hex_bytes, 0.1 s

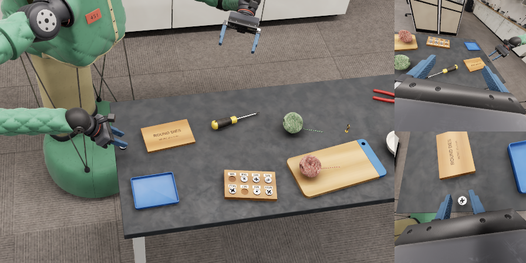R -191 1561 1193, 65 73 22, 32 0 -95, 40. L 213 1352 1476, -24 34 -91, -97 -7 23, 110. Camera 1611, 4 78 62, 100 -5 0

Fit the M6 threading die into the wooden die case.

7E87F383A800800800AA68008007FF800800800000
